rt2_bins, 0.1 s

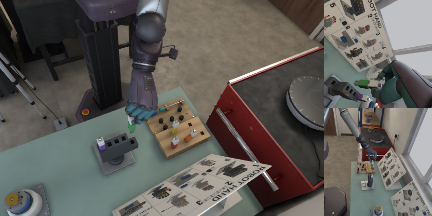R 542 -183 288, -7 -51 -86, 99 -13 0, 7, tips 15 31 124, 15 62 125, 6 45 63, -10 43 56, -22 42 50. Base. Camera 816 -347 839, -39 38 -84, 57 81 11

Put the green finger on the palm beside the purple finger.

0 124 115 120 128 128 128 255 128 128 128 128 128 128 128 128 128 128 128 128 128 128 128 128 128 128
